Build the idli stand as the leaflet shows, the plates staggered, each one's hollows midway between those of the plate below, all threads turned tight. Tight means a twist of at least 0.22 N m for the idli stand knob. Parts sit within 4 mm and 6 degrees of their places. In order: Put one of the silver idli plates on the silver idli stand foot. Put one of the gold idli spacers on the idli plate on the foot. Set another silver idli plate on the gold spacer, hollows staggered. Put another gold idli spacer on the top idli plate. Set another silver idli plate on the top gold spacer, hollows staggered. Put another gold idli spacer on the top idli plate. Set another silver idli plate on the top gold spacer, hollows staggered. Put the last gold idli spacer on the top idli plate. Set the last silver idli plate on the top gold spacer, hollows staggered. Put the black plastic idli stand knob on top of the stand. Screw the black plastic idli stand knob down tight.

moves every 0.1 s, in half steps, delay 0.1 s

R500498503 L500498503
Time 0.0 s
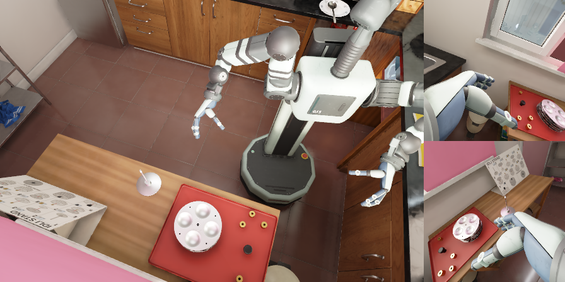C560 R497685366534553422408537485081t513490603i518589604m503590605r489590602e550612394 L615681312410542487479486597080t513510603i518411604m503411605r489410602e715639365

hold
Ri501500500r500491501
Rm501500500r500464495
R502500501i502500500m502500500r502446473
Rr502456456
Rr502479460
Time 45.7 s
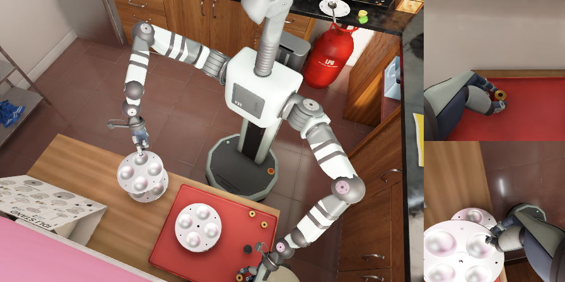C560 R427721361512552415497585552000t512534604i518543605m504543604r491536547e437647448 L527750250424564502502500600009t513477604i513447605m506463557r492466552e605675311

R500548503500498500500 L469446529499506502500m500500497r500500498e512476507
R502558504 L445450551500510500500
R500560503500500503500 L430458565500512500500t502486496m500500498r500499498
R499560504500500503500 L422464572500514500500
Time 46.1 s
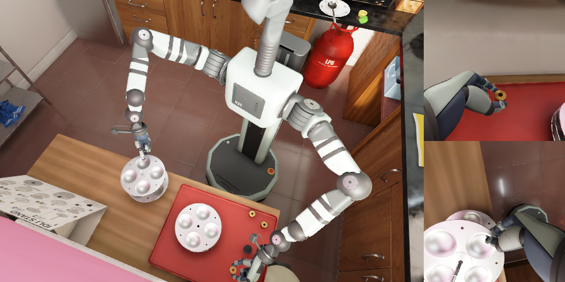C560 R427733361512553416495585553000t512534604i518543605m504543604r491536547e434652445 L516740259423564506508500600009t513477604i513447605m506463554r492466549e606670312

R500548503 L423468575500514500500
R500536503500498500500t503521490i499488494m500490494 L423468575500514500500m500499499r500499498
R500522503t501508497i500496498m500496498 L424468573500516500500
R502514501t500499500i499500500m500501500 L422468572500516500500
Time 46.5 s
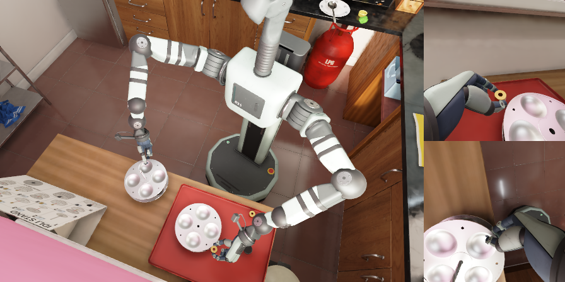C560 R427742361513553416495585553000t512534604i519543605m502543604r491536547e433656443 L499733276425564515519500598009t513477604i513447605m506462553r492465547e597664311

Ri499501500 L422470572500514500500
Ri499501500m501501500 L421470573500514500500
Rt501500500i500501500m500501500 L422468572500514500500e440482503
Rt501498500i500503500m501503500 L424468573500514500500e439486505
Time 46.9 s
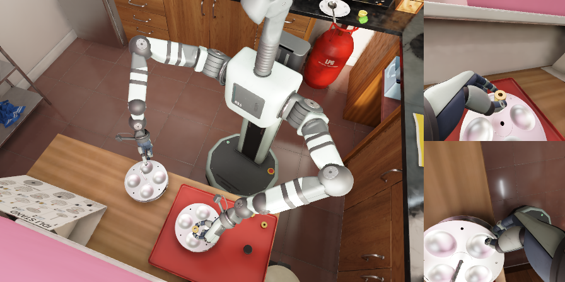C560 R427743361513553416494585553000t512532604i518545606m504545604r491536547e433656442 L482727292427564523530500596009t513477604i513447605m506462553r492465547e585659312

Rt501494500i500509500m501508501r500499502 L424470573500514500500
R501498506t501494500i501507500m501507501r500499504 L422470572500514500500
R498494516t500496500r500499504 L422468572500514500500
R497486528t500499500i501501500r500499505 L422468572499514502500
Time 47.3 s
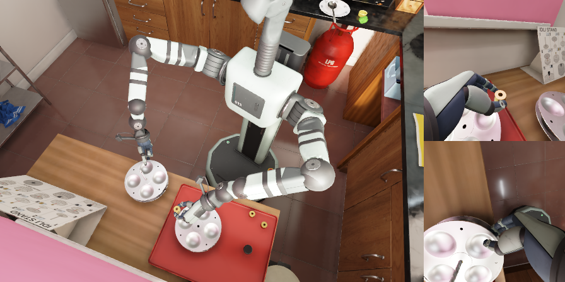C560 R426743362513553416495585553013t513526604i519552605m505552605r491535550e433656444 L465721308430564531540500592009t513477604i513447605m506462553r492465547e570655315

R497480535i501500500r500499504 L424468573499514502500
R497472535t500499500i501502500m500502500r500499504e500498540 L425468571500514500500
R496454532t500497500i501504500m500504500 L423468570500514500500
R497438528 L423470570500514500500
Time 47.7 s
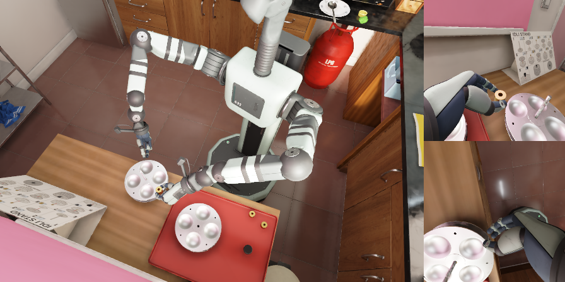C560 R425736370513553416495585553016t512525604i520554605m505554605r491534555e433655453 L448714324433564538549500587009t513477604i513447605m506462553r492465547e556652321

R499430524 L426470570500514500500
R500432520 L434474563499514502500
R501446516 L450486548499510502500
R502464511 L467500531500506500500t503486496r500499500
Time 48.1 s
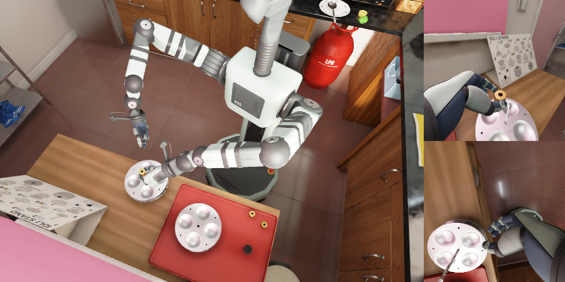C560 R425723374513553416495585553020t512523604i520556605m505556605r491534555e436650461 L433709338437564544558500582009t513477604i513447605m506462553r492465547e543652329

R501480506 L485504514
L498500503
hold
hold
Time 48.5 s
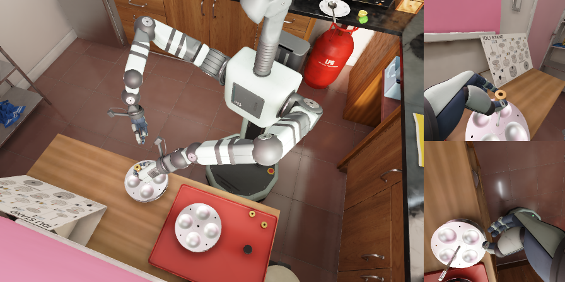C560 R424721375513553416495585553020t512523604i520556605m505556605r491534555e437649462 L431710340438564545559500581009t515477604i513447605m506462553r492464547e541653331

hold
hold
R506498499 L504498501
L506498499t500486496
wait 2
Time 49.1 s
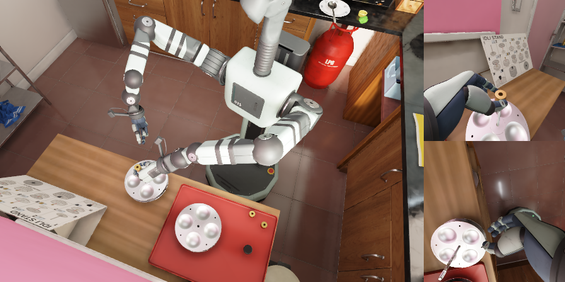C560 R425721375513553416495585553020t512523604i520556605m505556605r491534555e437649461 L431710340438564545558500581009t515477604i513447605m506462553r492464547e541652331

hold
L504500501
L503504502
L503508502
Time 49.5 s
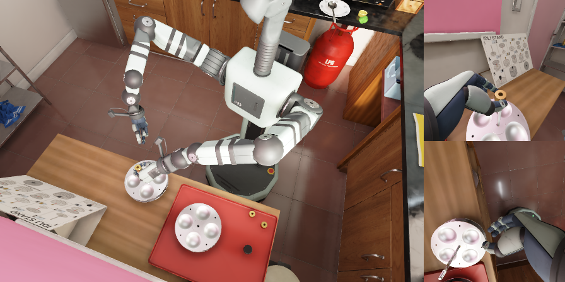C560 R425721375513553416495585553020t512523604i520556605m505556605r491534555e437649461 L431710340438564545559500581009t514477604i513447605m506462553r492464547e541653331

L502508501
L502508501
L503508502
L503508502
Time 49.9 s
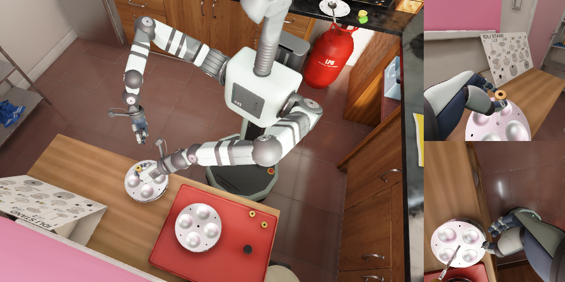C560 R425721375513553416495585553020t512523604i520556605m505556605r491534555e437649461 L431712340438564545559500581009t514477604i513447605m506462553r492464547e541654331

L504508501
L503508500
L503508500
L503506500
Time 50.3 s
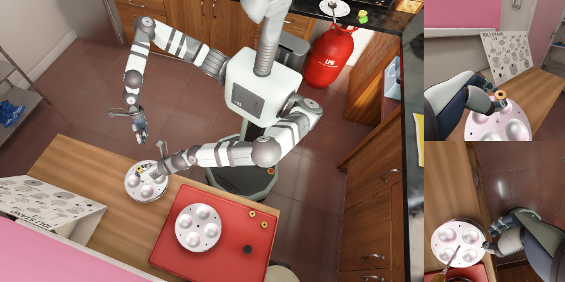C560 R425721375513553416495585553020t512523604i520556605m505556605r491534555e437649461 L431715340438564545559500581009t514477604i513447605m506462553r492464547e540655330

hold
hold
hold
L503514500
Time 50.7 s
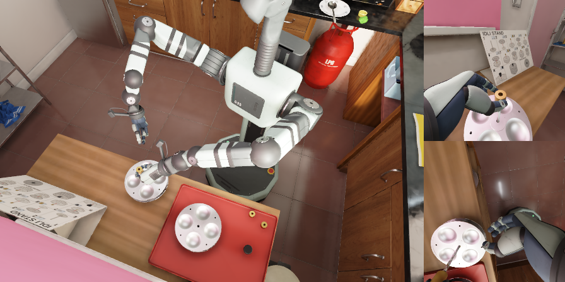C560 R425721375513553416495585553020t512523604i520556605m505556605r491534555e437649461 L431716340438564545559500581009t514477604i513447605m506462553r492464547e540656330

L503534500e493532492
R503500500 L503550500
L503558500
L503560500
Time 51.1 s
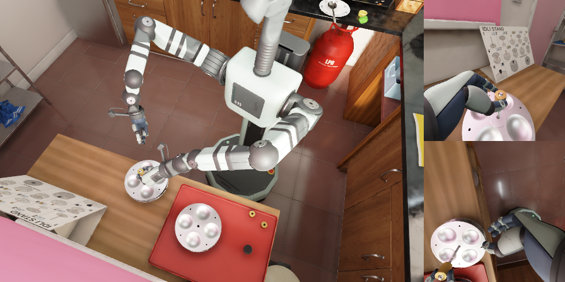C560 R425721375513553416495585553020t512523604i520556605m505556605r491534555e437649461 L431724340438564545559500581010t514477604i513447605m506462553r492464547e538663329

L503556500
L503544500
L502530501t500489497i501510497
L503520500t500496499i500503499
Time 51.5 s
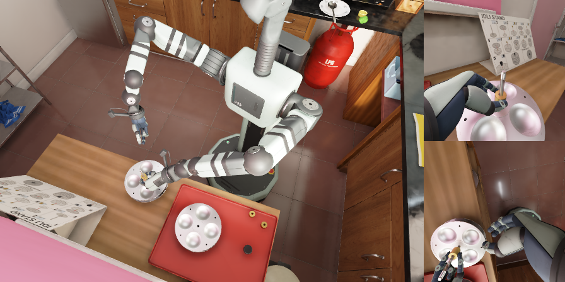C560 R425721375513553416495585553020t512523604i520556605m505556605r491534555e437649461 L431735340438564545559500581010t514477604i513447605m506462553r492464547e536669329

L503514500t500501500i500499500
hold
Li500499500
Lt500501500i500499500
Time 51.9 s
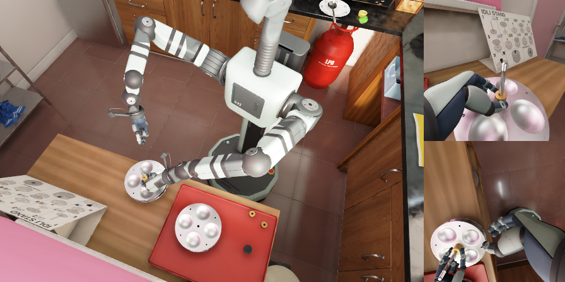C560 R425721375513553416495585553020t512523604i520556605m505556605r491534555e437649461 L431738340438564545558500581013t514479605i513445605m506462553r492464547e536670329

L506498499t500503500i500497500
L519490491t500507500i500493500m500501503r500501502
R504498498 L533480482502498501500t499508500i500491500m500500505r500501504
R514498481500492503500 L551478475503490500500t499505500m500500505r500501504
R526498462498484506500 L563484472504482498500t499502500m500500505r500501505
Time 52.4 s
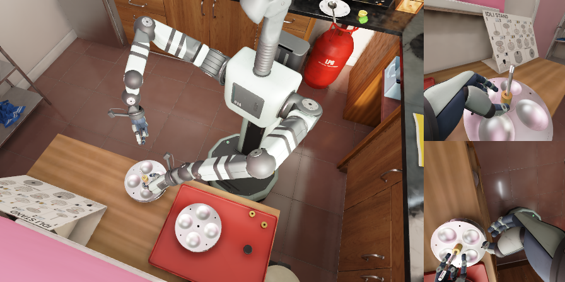C560 R425721373515553416493585553020t512523604i520556605m505556605r491534555e437649459 L437735337436564543556499583024t514486605i513437605m506462557r492465550e541667325

R537500440498476509500 L567488473507474498500t499500500m499501504r500501504
R543502428498470509500 L567496477510468497500m499501504r500501504
R545506422498468509500 L564498480510466497500
R545508422498466509500 L564498480508466496500m500500501
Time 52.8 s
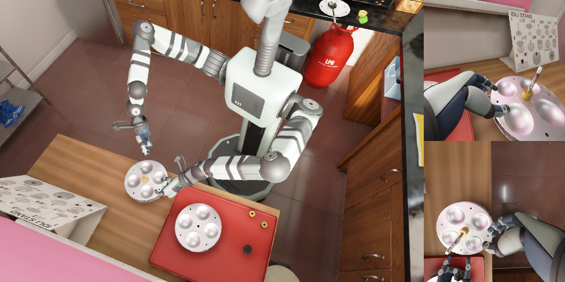C560 R434722358528554421477584549020t512523604i520556605m505556605r491534555e438645444 L451734330429563532536493593024t513487605i513436605m505463562r492466555e549662321

R547510420498466509500 L563498479508466496500
R548512421498466509500 L565498479508466496500e520498490
R548514421496466509500 L564498480508466496500
R547514420496468509500 L563498479510466497500
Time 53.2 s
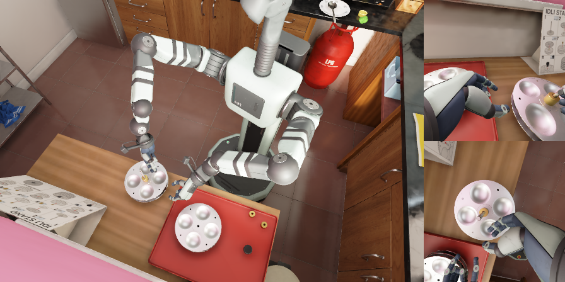C560 R442724343542556428462583541020t512523604i520556605m505556605r491534555e441644430 L463734326425563519514487598024t513487605i513436605m505463562r492466555e553661319

R547516420498468509500 L563498479510464497500
R547516420498468509500 L563498479508464496500
R547516420497466510500 L561498481508466496500
R545516422497468510500 L561500481509466494500
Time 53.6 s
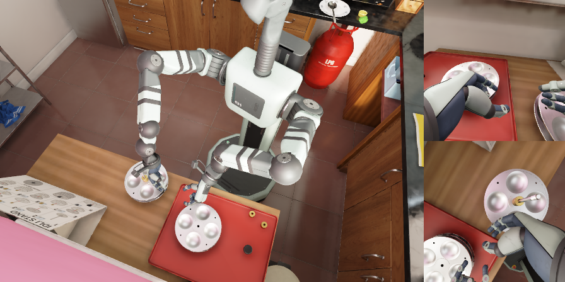C560 R454728323556558442445579527020t512523604i520556605m505556605r491534555e450648407 L477733320423564502486479597024t513487605i513436605m505463562r492466555e554659319

R543516425498470509500 L564500480509464494500e494478511
R539514434497472508500 L563498482508464496500e490462520
R531510451496478505500 L561498481508466496500e491454526
R521506468498486503500 L559498481508466496500e493454527
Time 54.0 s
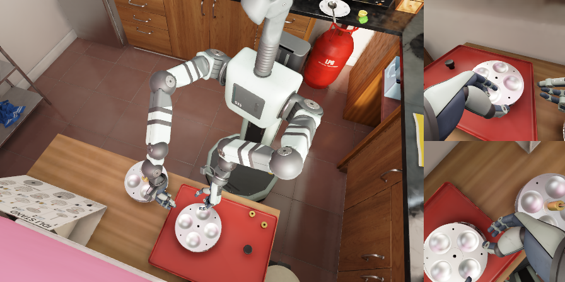C560 R461731309564561453437577514020t512523604i520556605m505556605r491534555e459654395 L489733315426567489464474590024t513487605i513436605m505463562r492466555e553654322

R512502484498492503500 L557498483508466496500e494458525
R505500496499498502500 L555498483508468496500e497462525
R500498503 L541498488507476498500e499472519
L528498493504484498500e500484510
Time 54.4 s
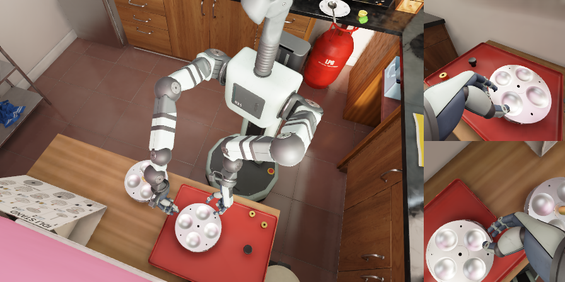C560 R463732306565562456435576511020t512523604i520556605m505556605r491534555e463657390 L502733310432569476442470576024t513487605i513436605m505463562r492466555e553643328

L514498498502492497500e499494504
Le499500502
L502500501
hold
hold
